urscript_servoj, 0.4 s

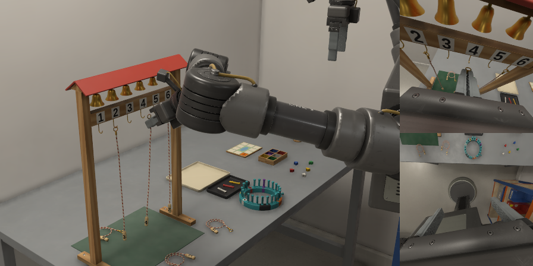R joints 153 26 -87 123 -77 64 -163, 283 -142 538, 0 0 -100, 0 -100 0, 110. L joints 105 27 -97 101 -57 -33 -37, 696 112 362, 79 -22 -57, -26 -97 0, 3. Torso joints 734. Base. Camera 49 1229 835, 39 -85 -36, -91 -42 0
servoj([2.6787, 0.4530, -1.5144, 2.1541, -1.3454, 1.1201, -2.8370]) # right
rq_move(0) # right
servoj([1.8405, 0.4711, -1.6868, 1.7700, -0.9947, -0.5820, -0.6460]) # left
rq_move(248) # left
set_torso([0.734])
set_base([0.000, 0.000, 0.0000])

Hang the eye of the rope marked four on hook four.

servoj([2.6781, 0.4528, -1.5156, 2.1532, -1.3459, 1.1195, -2.8387]) # right
servoj([1.8301, 0.4582, -1.6875, 1.7255, -0.9696, -0.5730, -0.6833]) # left
rq_move(255) # left
set_base([0.000, 0.000, -0.0002])
